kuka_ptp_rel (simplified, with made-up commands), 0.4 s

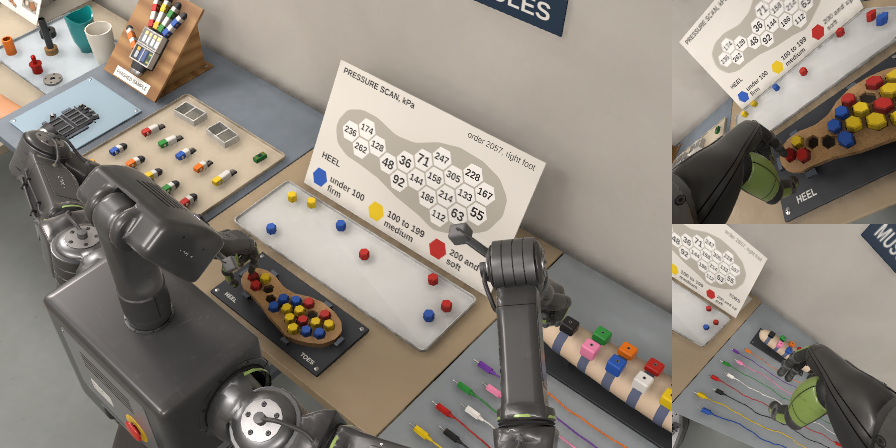R joints 109 72 -79 111 -91 94 -140, 422 -332 360, -18 3 -98, 98 -2 -18, 38, tips 15 21 124, 24 73 125, 6 73 125, -10 40 66, -21 39 59. L joints 80 75 -119 132 17 -56 89, 367 283 46, 0 0 -100, -100 -4 0, 18, tips 15 -23 124, 15 -69 125, 6 -43 74, -10 -41 66, -21 -39 59. Torso joints 467. Base. Camera -285 -708 1373, 48 51 -71, 70 -71 -4

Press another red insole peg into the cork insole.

R: PTP_REL {A1 -0.01, A2 -0.07, A3 -0.01, A4 -0.07, A5 -0.02, A6 0.00, A7 0.00}
R: GRIP(37.6)
L: PTP_REL {A1 -0.89, A2 -0.63, A3 -0.03, A4 -1.14, A5 -0.88, A6 0.67, A7 0.69}
L: GRIP(20.0)
L: SET_index({index_x 0.1, index_y -2.5, index_z 0.5})
